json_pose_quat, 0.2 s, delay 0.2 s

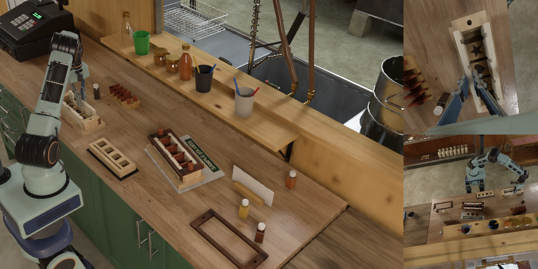R 432 454 995, 3 0 -100, -100 2 -3, 13. Base. Camera -349 -1091 2103, 57 55 -61, 72 -69 4
{"arm": {"position": [0.432, 0.454, 0.995], "rotation": [0.008, -0.700, 0.714, -0.010], "gripper": 0.013}, "base": [0.000, 0.000, 0.000]}

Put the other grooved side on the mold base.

{"arm": {"position": [0.432, 0.453, 0.985], "gripper": 0.000}}
